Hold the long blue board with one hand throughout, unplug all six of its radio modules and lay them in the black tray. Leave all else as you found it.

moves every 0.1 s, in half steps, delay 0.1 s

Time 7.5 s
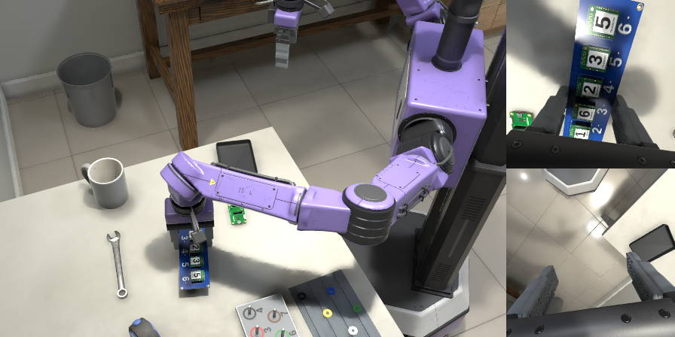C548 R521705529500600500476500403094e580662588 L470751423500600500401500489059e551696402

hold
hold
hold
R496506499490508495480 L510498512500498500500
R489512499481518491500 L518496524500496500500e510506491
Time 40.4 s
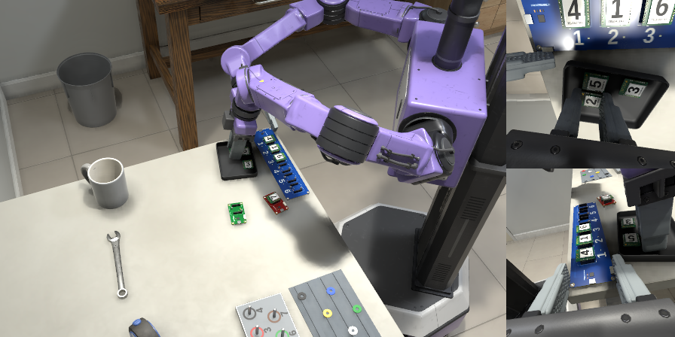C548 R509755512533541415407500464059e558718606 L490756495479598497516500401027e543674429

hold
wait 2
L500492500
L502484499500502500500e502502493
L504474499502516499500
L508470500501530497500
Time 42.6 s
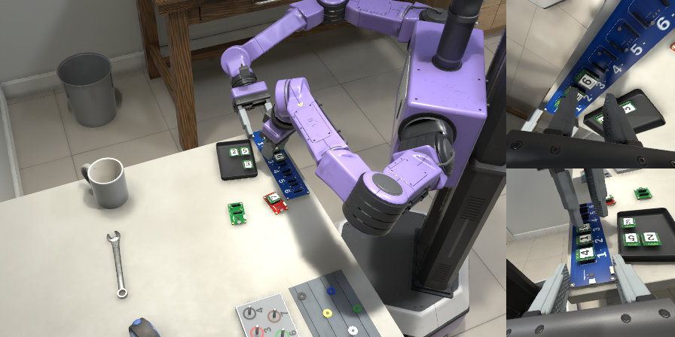C548 R509755512533541415407500464059e558718607 L515750491484596521429504429036e555691402

L518514498505546509500
L510518499505546509500
L506518498505544509500
L502516499504532507500
L502514499
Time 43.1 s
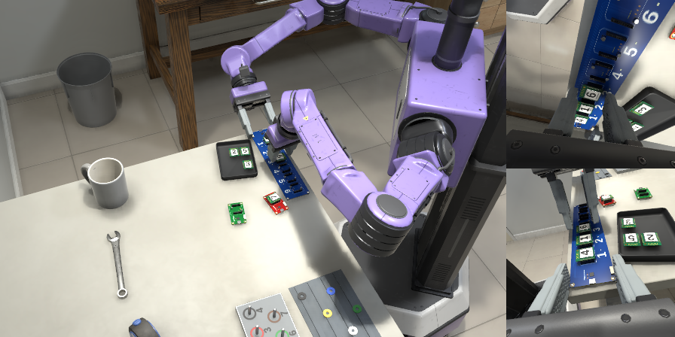C548 R509755512533541415407500464059e558718607 L518753491487595529410501456036e557698397

L500512500
L500508500
L500506500
hold
hold
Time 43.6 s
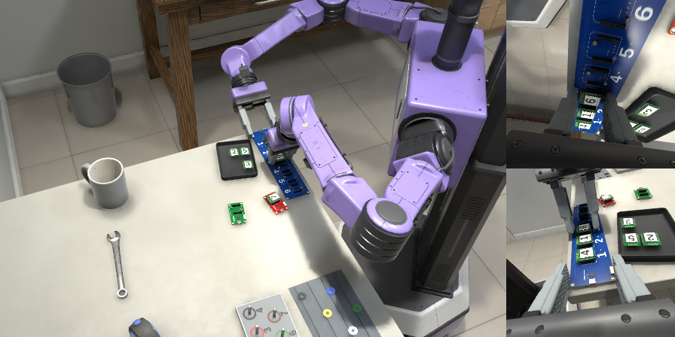C548 R509755512533541415407500464059e558718607 L519755491487594531407500463036e558700396

L500500500500500500464
hold
hold
hold
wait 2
L500498500493500498500e488492510
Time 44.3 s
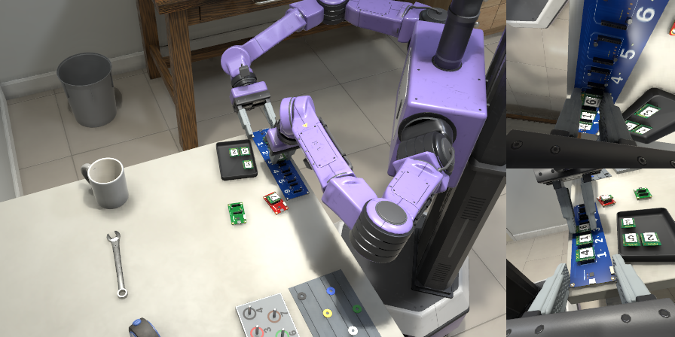C548 R509755512533541415407500464059e558718607 L519755491487594531407500463027e558701396

L500498500486500494500
L500498500484500495500
L498498501
L500498500508500504500
L500496500524500509500
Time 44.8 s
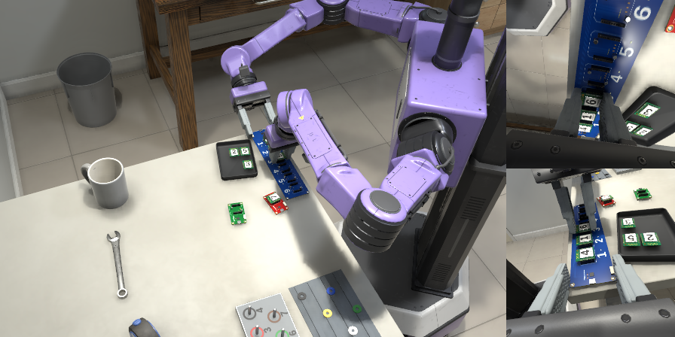C548 R509755512533540415407500464059e558718607 L519755491490596525407500463027e555697399

L500496500529500512500
L500494500523500507500
L500494500500500500500
L501496502481500491500
L501496502472500490500
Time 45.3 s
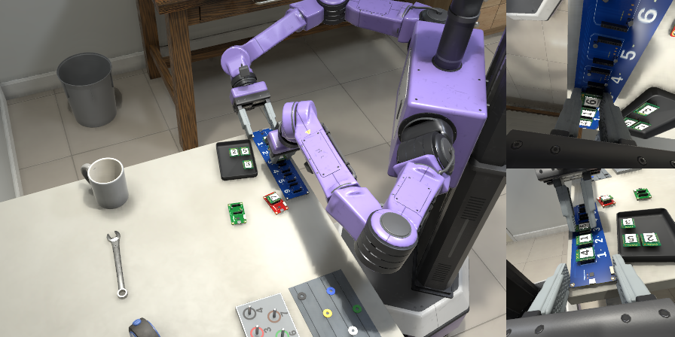C548 R509755512533540415407500464059e558718607 L519754491486592536407500463027e560705394

L499496503479500492500
L500496500500500500500
L499496498521500508500
L499496498529500512500
L501496497522500510500
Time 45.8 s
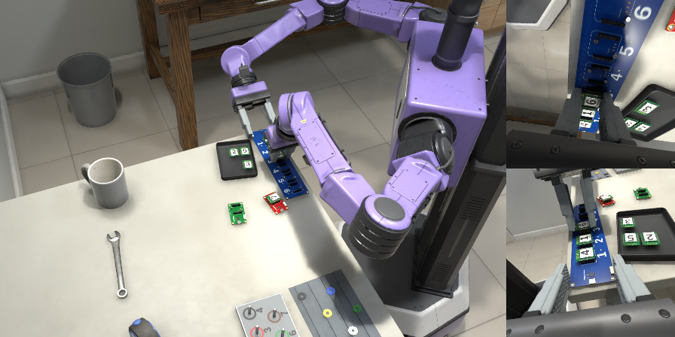C548 R509755512533541415407500464059e558718607 L519754491487593534407500463027e559702395

L500496500505500503500
L501496502488500495500
L499492503486500494500
L501490502
L500482500
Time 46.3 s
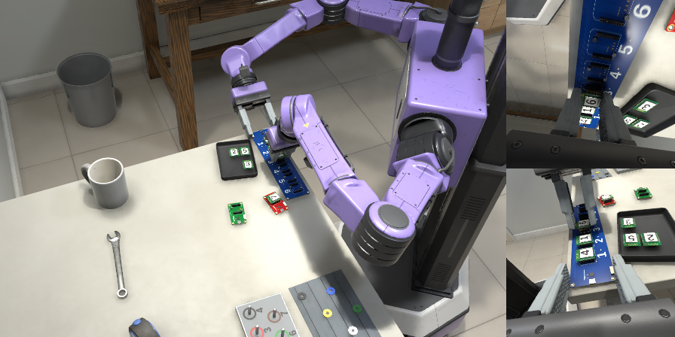C548 R509755512533541415407500463059e558718606 L518753491487594533407500463027e559702395

L500480500
L500482500
hold
hold
hold
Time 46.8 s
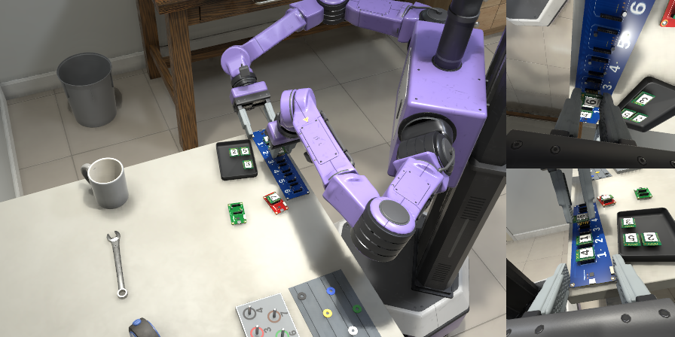C548 R509755512533541415407500464059e558718607 L519750491487594532407500463027e558700396

hold
L493500498497486499500
L484498495494470495500
L472498492494458495500
L465496490494454495500e486478517
L457496489494452495500
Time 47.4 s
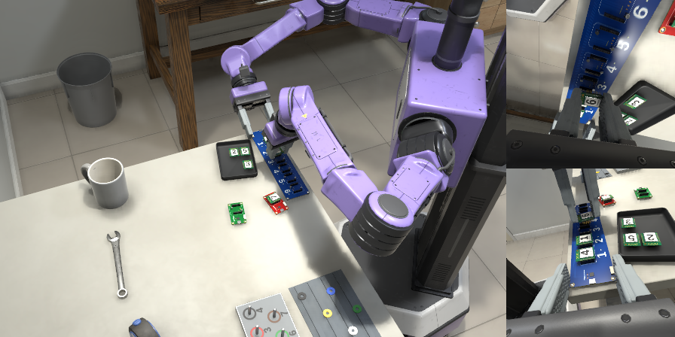C548 R509755512533541415407500464059e558718606 L515750490484595527416501446027e557696398

L452496488495452497500
L448498487495452497500
L447498485497452499500
L447498483497452499500
L447498485498452501500
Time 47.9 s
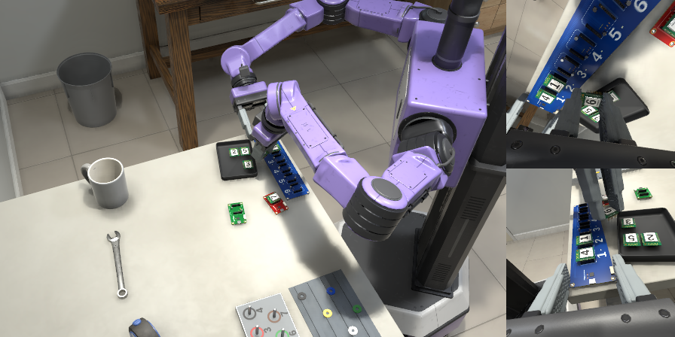C548 R509755512533541415407500464059e558718606 L506749487479596519436501424027e554692401

L450500487496450501500
L454502487499450503500e485478526
L457502489499452503500e487480525
L460504487499452504500e487482525
L465506490499452504500
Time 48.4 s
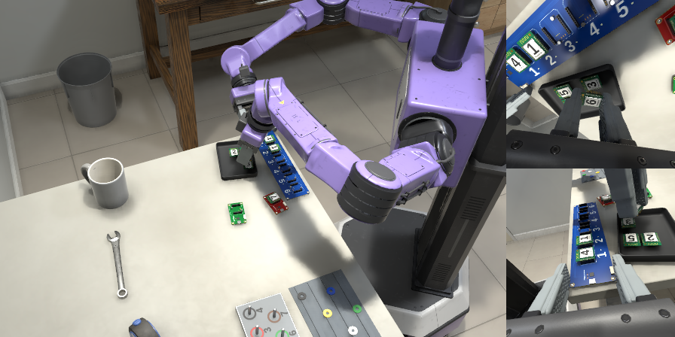C548 R509755512533541415407500464059e558718606 L496749485474596509465499406027e552687406

L470508493500452506500
L480514496500452506500
L489520497502452508500
L497522499502452508500
L500520500502456508500e493480525
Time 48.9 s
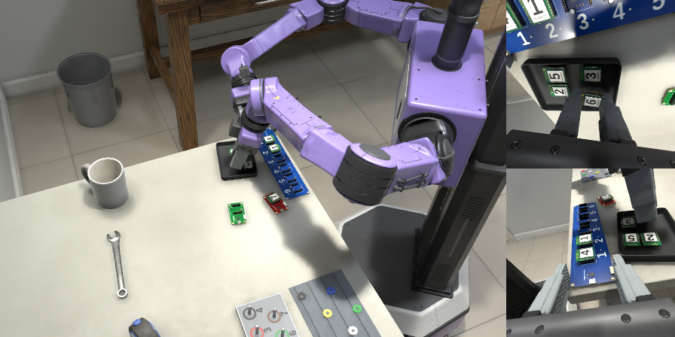C548 R509755512533541415407500464059e558718606 L492752483469595500498499400027e550682412

L500518500502468506500
L500514500501482504500
L500512500
L500508500
L500506500
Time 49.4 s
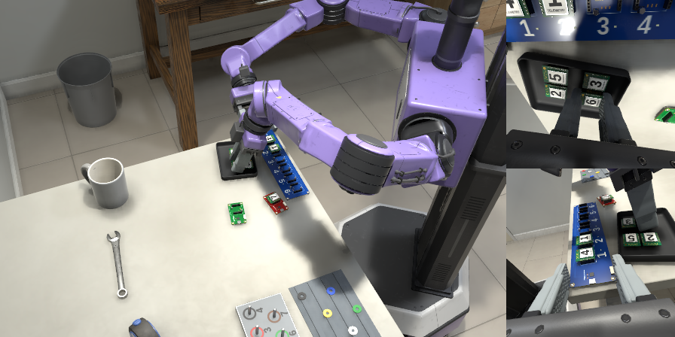C548 R509755512533541415407500464059e558718607 L492755483466594495516500401027e549679416

hold
hold
hold
L502500499500500500510
L500500500500500500506
L500498500
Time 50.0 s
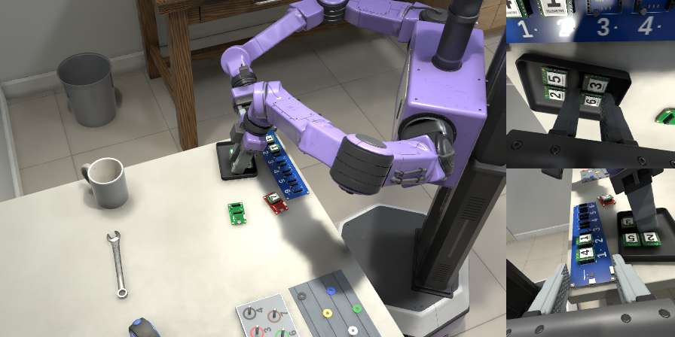C548 R509755512533541415407500464059e558718607 L492756483466594495516500401037e548679416

L500492500
L500482500500502500500
L503474501501514497500
L506470505501530496500
L518472511503542495500e511524467
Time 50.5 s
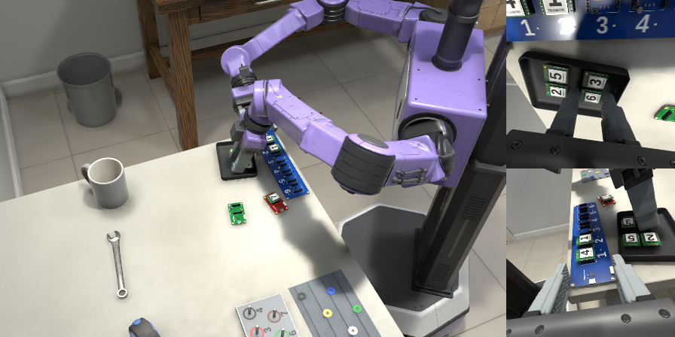C548 R509755512533541415407500464059e558718606 L492753483466594496512500401033e550679414

L529478520503548497503e511526467
L540484527503548497500e509526470
L546490532504548499500
L548494533504548499500
L546496534504550501500
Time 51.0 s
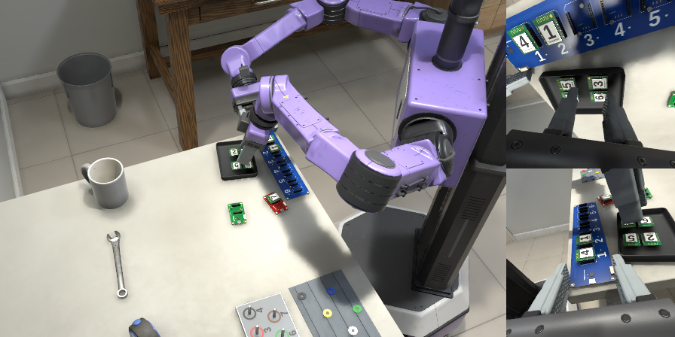C548 R509755512533541415407500464059e558718607 L497749487469595507483502401036e551683409

L546498532504550501500
L544500532505548503500
L541502529506548505500
L538502528508548506500
L535502525508548506500
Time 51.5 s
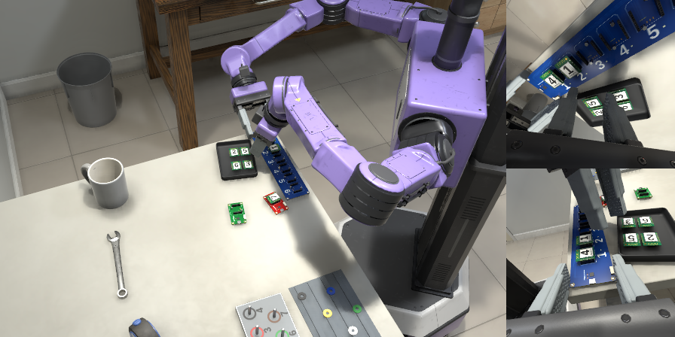C548 R509755512533541415407500464059e558718607 L507749494473594522448505415036e553689404

L534504523508548506500
L532504521507548508500e504536480
L527506519507548510500
L521510514508548512500
L514514510508546512500
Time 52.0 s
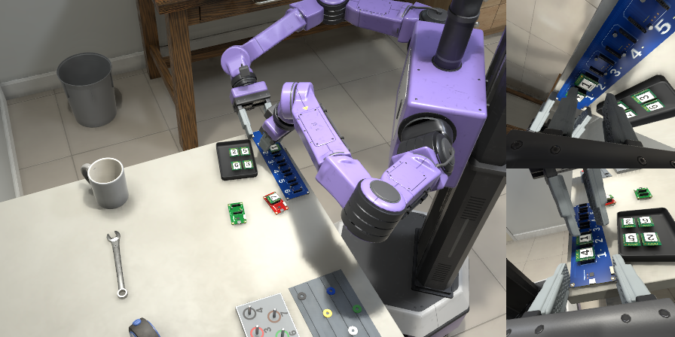C548 R509755512533541415407500464059e558718607 L513750498477591534425505434036e554694401

L508518506509546514500
L505518503509542514500
L503516501507532510500
L500514500
L500512500
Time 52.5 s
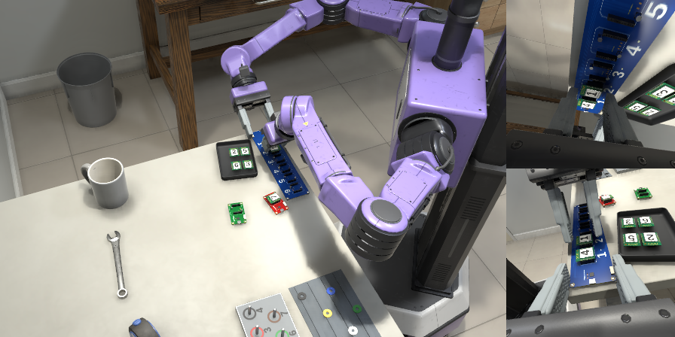C548 R509755512533541415407500464059e558718607 L515753500481587545408500460036e556702397

L500510500
hold
hold
hold
L500500500500500500464
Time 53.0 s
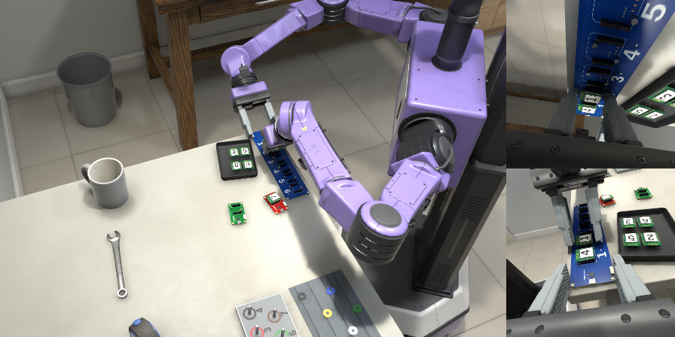C548 R509755512533541415407500464059e558718607 L515755500482587547407500463036e556703396

hold
hold
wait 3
L500498500491500497500
L498498501486500494500
L498498501484500495500
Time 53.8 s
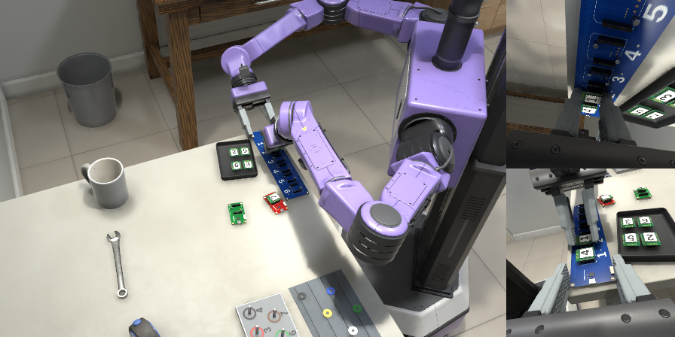C548 R509755512533541415407500464059e558718607 L515755500482587546407500463027e556702397

hold
L500496500508498504500
L499496498522498510500
L499494498529500512500
L499494498522500510500
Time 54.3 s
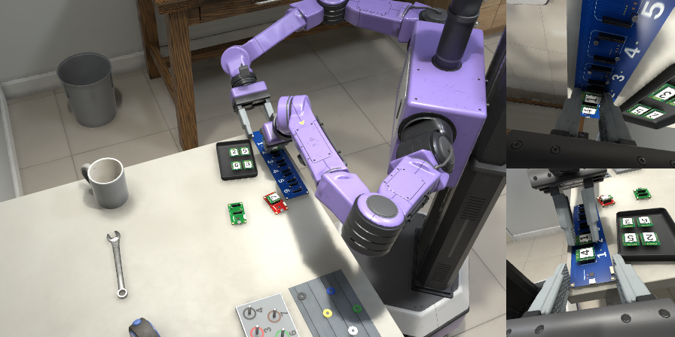C548 R508755512533540415407500464059e558718607 L515755500483588544407500463027e555701397

L500494500500500500500
L501496502481498491500
L499496503472498490500
L499498503479500492500
L498496501501500502500
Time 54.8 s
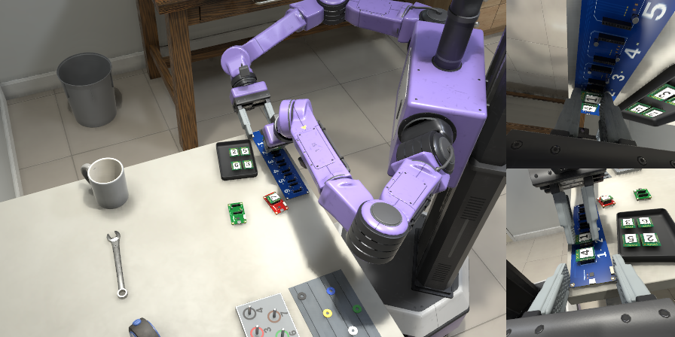C548 R509755512533540415407500464059e558718607 L515754500483588544407500463027e555701397

L499494498521500508500
L501494497529500512500
L501496497522500510500
L500496500505500503500
R500500500500498500500 L499496503488500495500
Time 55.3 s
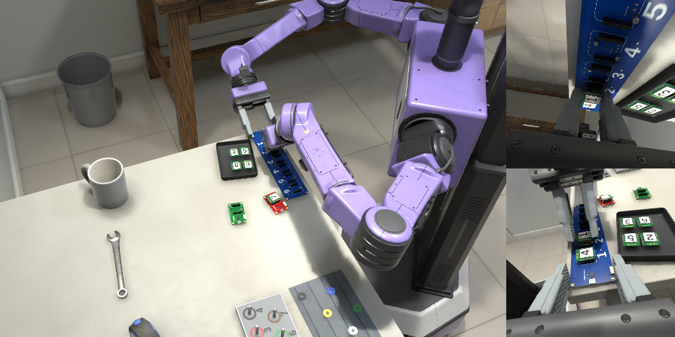C548 R509755512533541415407500464059e558718607 L515753500480583552407500463027e559705394

L499494503486500494500
L500490500
R500500500 L502484499
L499480498
L500482500
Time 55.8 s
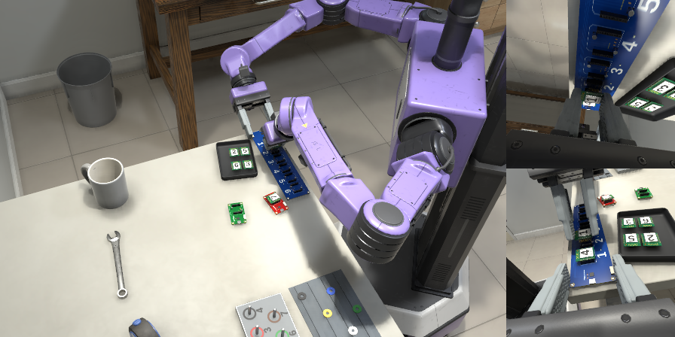C548 R509755512534541415407500463059e558718606 L515751500482586547407500463027e557702396

hold
hold
hold
hold
L491500499497484497500e492494507
L480498498494470494500e486480515
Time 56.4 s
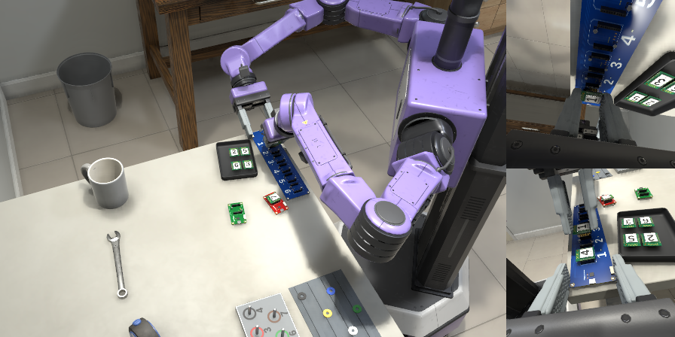C548 R509755512534541415407500463059e558718606 L515749500482586547407500463027e557701396

L469498495491458492500e480472523
L460496494492454494500
L453496490492452494500
L446496490492452496500
L439498488494452495500
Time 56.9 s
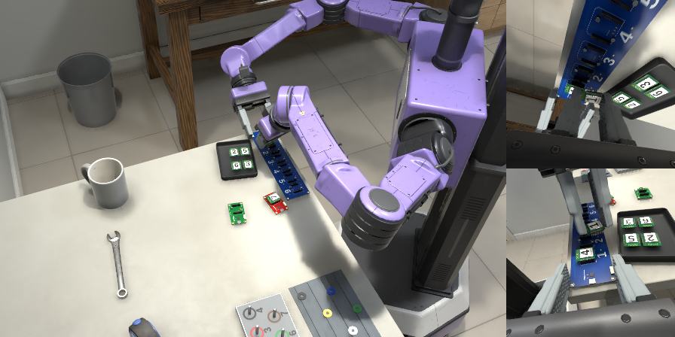C548 R509755512534541415407500463059e558718606 L509749499475589537419502441027e554696400

L436498489495452497500
L436498489496450499500
L439500488496450501500
L442500489497450503500
L446500488497452503500e480472538
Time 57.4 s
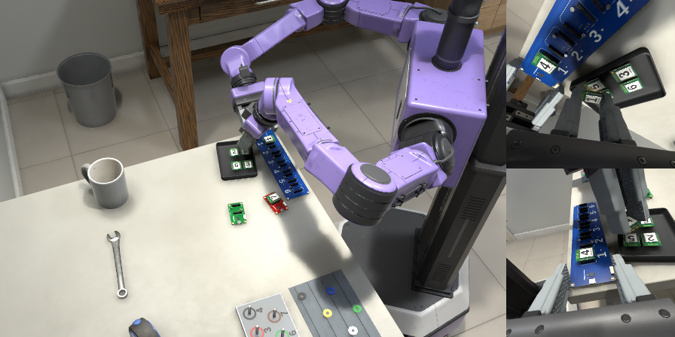C548 R509755512534541415407500463059e558718606 L497749496467591523444501417027e550688408

L449500491499452504500
L453502492499452504500
L458504492500450506500
L462506493500450506500
L471512494500452508500
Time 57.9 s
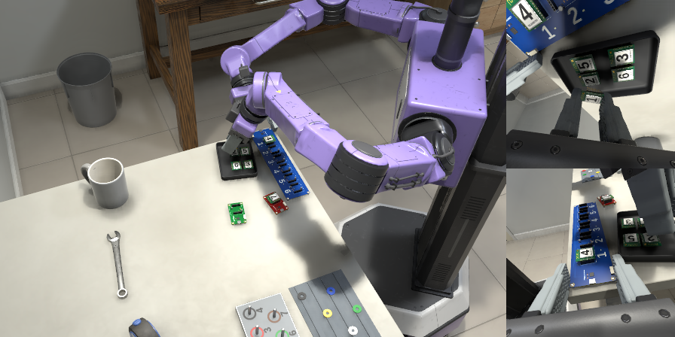C548 R509755512534541415407500463059e558718606 L486749494458590508479499402027e546680418

L482518495501452510500e489476543
L491522499502452512500
L497522499502456512500
L500520500502468508500
L502516499
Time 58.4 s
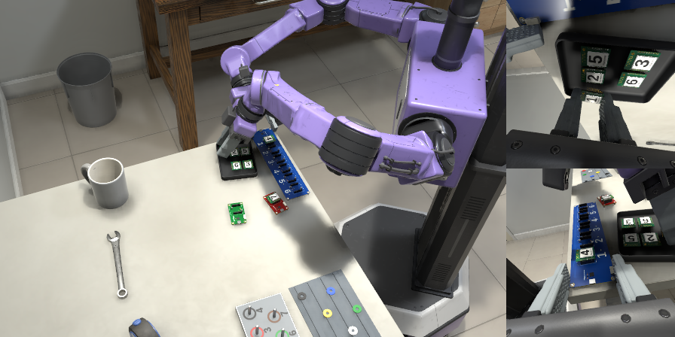C548 R509755512534541415407500463059e558718606 L483752494452588495509499400027e544676425

L502514499
L500510500
L500506500
hold
hold
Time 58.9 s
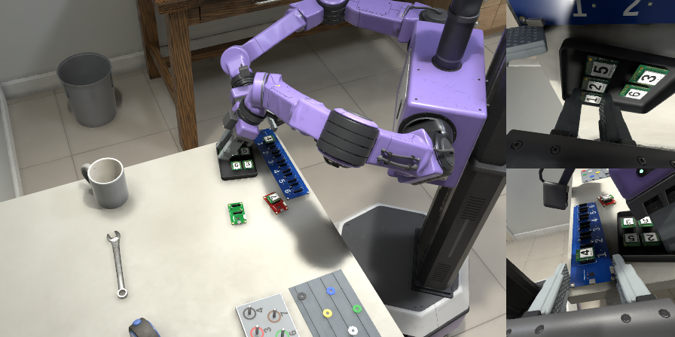C548 R509755512534541415407500463059e558718606 L483755493451587492516500401027e543675428

L500500500500500500510
L500500500500500500506
hold
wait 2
L500492500
L500482500500502500500
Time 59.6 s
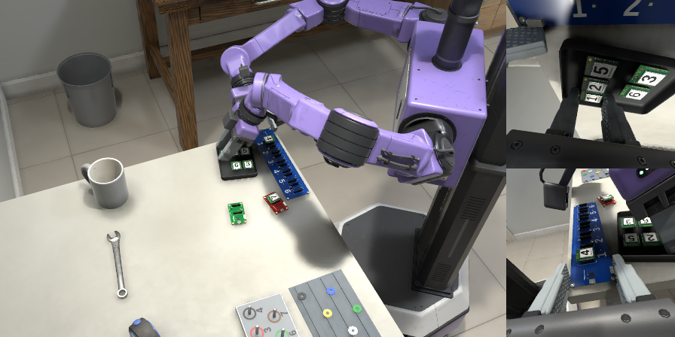C548 R509755512534541415407500463059e558718606 L483755493451587492516500401033e543675428

L505472503499514496500
L510470505498528492500e510512465
L524474511497540490500
L537482518497546490503
L549488522500548492500
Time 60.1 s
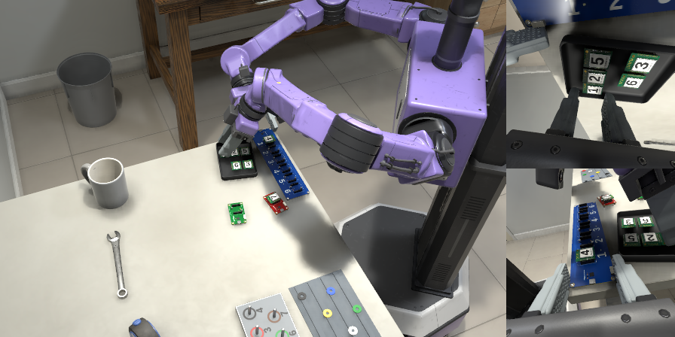C548 R509755512534541415407500463059e558718606 L484751494453588497504499400033e545676424

L555492527500548492500
L559496528500548492500
L557498528500548494500e505524469
L555500527501548496500
L552500526501550496500
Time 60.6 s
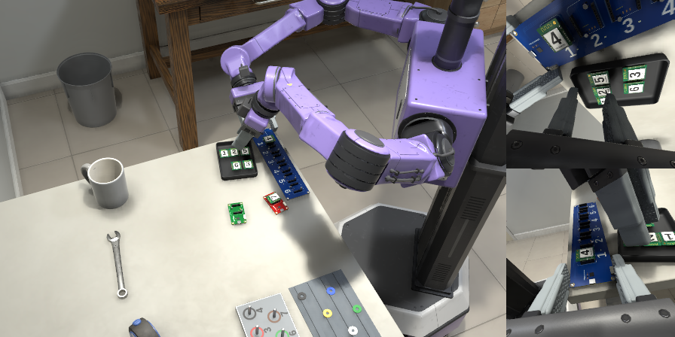C548 R509755512534541415407500463059e558718606 L496749500460591512468499405036e547681416

L550500524501550497500
L547500523504548499500
L545502522504548499500
L540504519504548501500
L537506518505548503500e502538472
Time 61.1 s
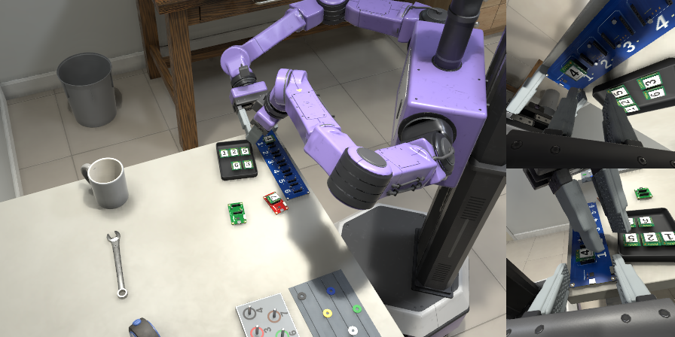C548 R509755512534541415407500463059e558718606 L505749504467591525441500419036e548685412

L533506517506548505500
L527510512508548504500
L520512510508548506500
L514516506508548506500
L508518504509546508500
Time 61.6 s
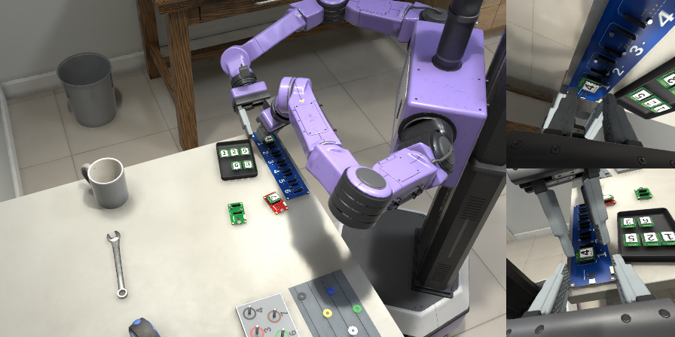C548 R509755512534541415407500463059e558718606 L511751507475589538417501444036e548692406

L503516501506532506500
L500516500503518503500
L500512500
L500510500
hold
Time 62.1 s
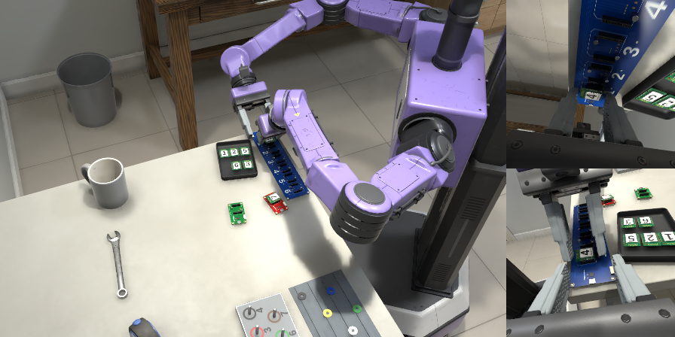C548 R509755512534541415407500463059e558718606 L512754508481587546407500462036e549697403

hold
hold
L500500500500500500464
hold
hold
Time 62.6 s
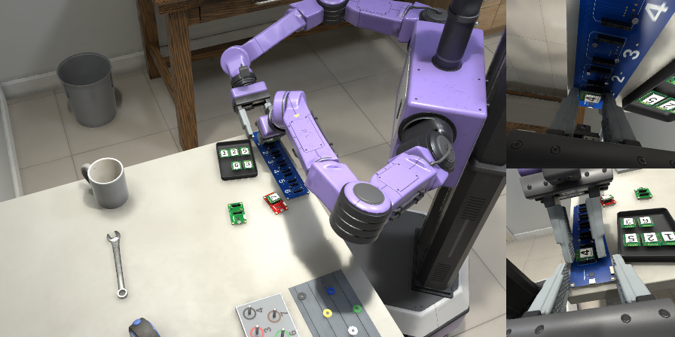C548 R509755512533541415407500463059e558718606 L512755508481587546407500463027e549697403

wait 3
L500500500493500498500
L500498500486500494500
L500498500484500495500
hold
L500496500508500504500
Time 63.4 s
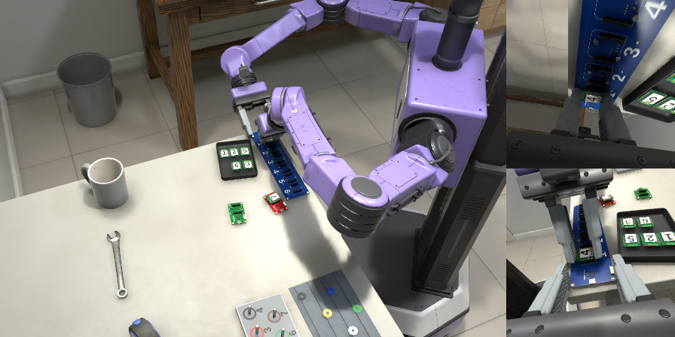C548 R509755512533540415407500463059e558718606 L512755508484589542407500463027e547695406

L499496498524500509500
L499494498529500512500
L499494498522500510500
L500494500500500500500
L500496500479500492500e476474531
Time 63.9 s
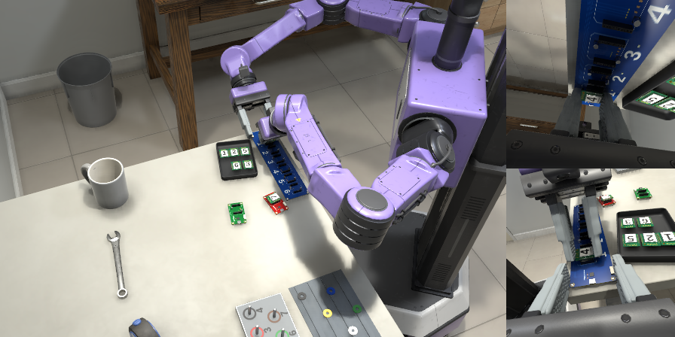C548 R509755512533541415407500463059e558718606 L512754507479583552407500463027e551700401

L501496502472500490500
L499498503479500492500
L500496500500500500500
L499494498521500508500
L501494497527500512500
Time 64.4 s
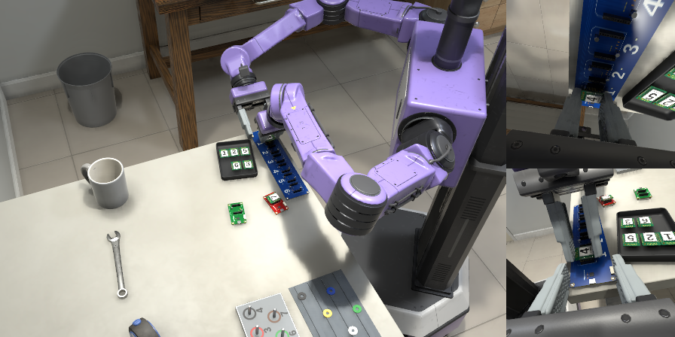C548 R508755512533541415407500464059e558718606 L512754508484590541407500463027e547695406

L501496497522500510500
L499496498505500503500
L500496500490500495500
L498492501486500494500
L500488500
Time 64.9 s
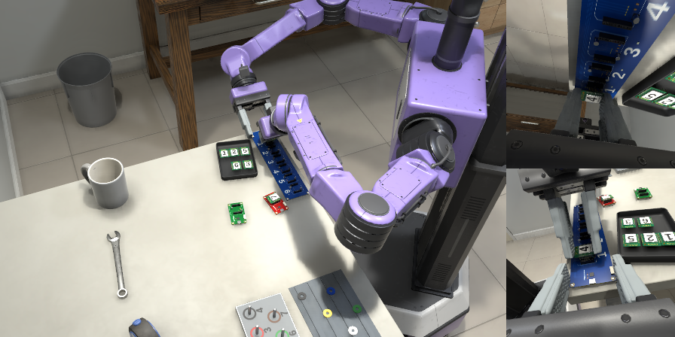C548 R509755512533541415407500463059e558718606 L512753507480584550407500463027e551700401

L501470502
L503454501
L500458500
hold
hold
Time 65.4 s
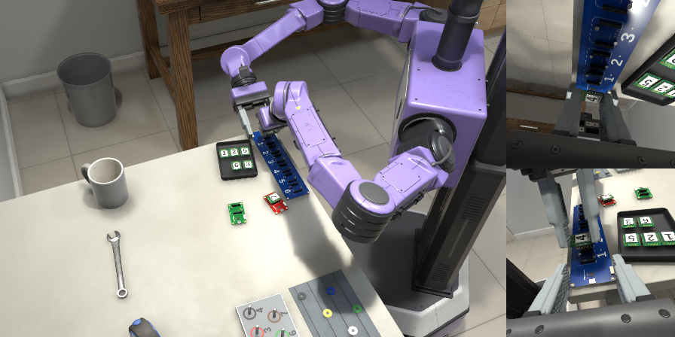C548 R509755512534541415407500463059e558718606 L512747508481587546407500463027e550696403

L500498500
hold
hold
L492498494497484497500
L485498486494470494500
L474496477491458492500
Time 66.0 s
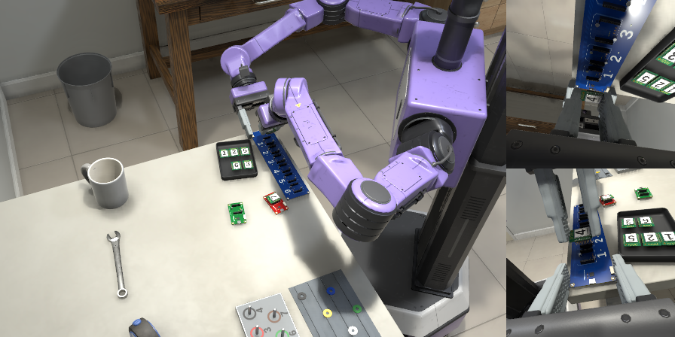C548 R509755512534541415407500463059e558718606 L511746507480587545409501459027e550695403

L468496470492454494500
L461496464492452494500
L455496457492450496500e503488503
L450496453494450495500
L446498448495450497500
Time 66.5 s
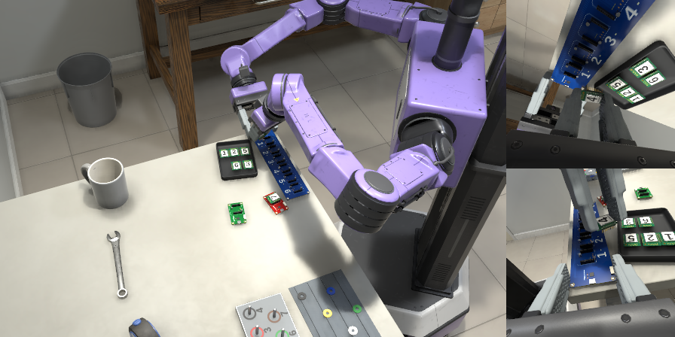C548 R509755512534541415407500463059e558718606 L504745500472590533426502432027e551691405

L444500448496450499500
L446502450496450499500
L450506455496450501500
L453506456496452501500
L456508459497452503500
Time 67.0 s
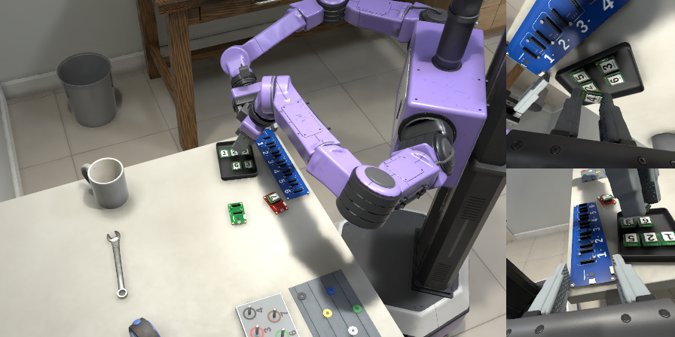C548 R509755512534541415407500463059e558718606 L493745490464591519454500411027e552689405

L461510462497452505500e493488513
L464516467498450507500
L470518472500450508500
L479524479500450508500
L486526488501452510500
